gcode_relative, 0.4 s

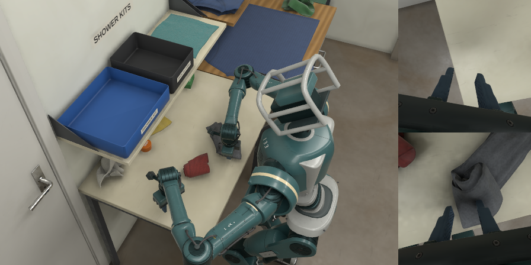R 300 -97 816, 3 -28 -96, 16 -95 28, 40. L 397 289 888, 6 -3 -100, -43 -90 0, 38. Base. Camera -55 982 2255, 28 -59 -76, -91 -41 -1

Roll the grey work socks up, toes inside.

T1 G91 G1 X0.2 Y-2.0 Z-11.9 A-0.4 B-0.1 C-0.2 S39.8
